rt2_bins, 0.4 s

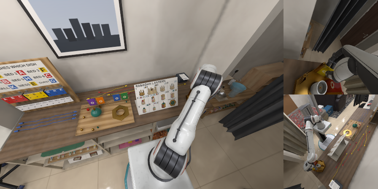R 466 -649 914, -1 -3 -100, -44 -90 3, 16, tips 21 48 177, 33 85 178, 9 85 178, -14 57 90, -31 56 79. Base. Head -15 48. Camera 18 133 1597, 65 -17 -74, -26 -97 0

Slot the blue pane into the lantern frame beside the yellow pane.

0 128 127 129 128 128 128 223 128 128 128 128 128 128 128 128 128 128 128 129 128 128 129 128 128 128 128 128
